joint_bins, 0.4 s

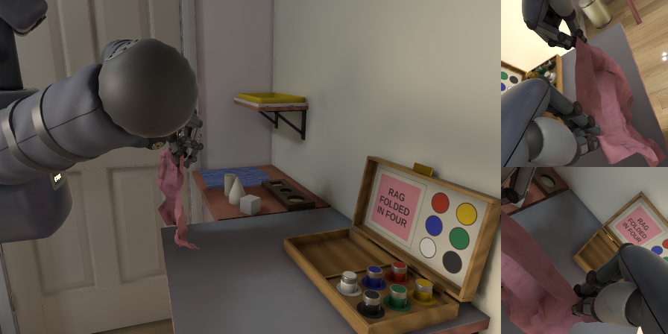R joints 113 40 -78 136 84 -90 83, 375 -72 1038, 0 0 -100, 96 26 0, 0, tips 14 42 126, 25 49 125, 6 54 127, -10 43 56, -22 42 51. L joints 69 36 -33 126 96 -99 8, 374 94 1038, 0 0 -100, -26 97 0, 0, tips 14 -40 125, 24 -50 126, 6 -51 125, -10 -43 56, -22 -42 51. Torso joints 591. Base. Camera 307 -790 1216, 28 92 -26, 96 -29 0

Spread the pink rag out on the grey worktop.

128 128 128 128 128 128 128 0 128 128 128 128 128 128 128 128 128 128 128 128 128 128 128 128 128 128 128 128 128 128 0 128 128 128 128 128 128 128 128 128 128 128 128 128 128 128 128 128 128 128
